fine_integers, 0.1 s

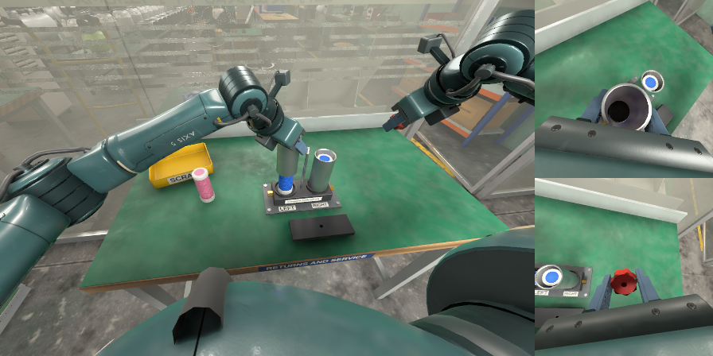R 435 -418 249, 57 -19 -80, 12 -94 31, 41. L 476 -175 197, 33 -57 -75, -86 -51 0, 56. Base. Head -14 45. Camera 108 -20 470, 69 -17 -70, -24 -97 0
43459,-41777,24855,27320,3038,8423,4058,47593,-17460,19710,23026,-13170,8620,5555,0,0,0,-2454,7818

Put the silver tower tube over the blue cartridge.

43455,-41772,24865,27317,3038,8425,2868,47594,-17460,15910,23027,-13172,8619,4345,-3,1,0,-2452,7816
